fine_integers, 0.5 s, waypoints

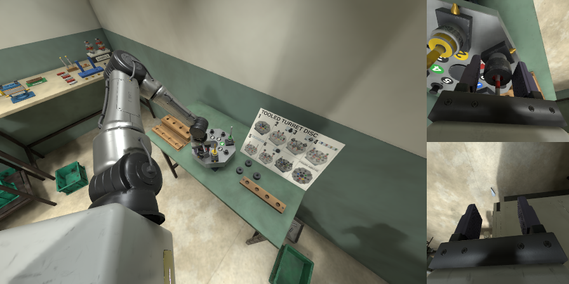R 322 -411 401, 0 0 -100, 62 -79 0, 61. L 232 524 135, 0 0 -100, -99 12 0, 53. Base. Head 75 52. Camera 179 73 769, 16 60 -78, 97 -25 0
32222,-41102,40068,-29698,-10237,-9,6052,23172,52412,13518,-20867,23469,-4,5328,0,0,0,13145,8992

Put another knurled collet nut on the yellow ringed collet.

32238,-41086,40075,-29698,-10237,-9,6052,24741,51718,23536,-22208,21698,667,5728,2,-3,0,13145,8992
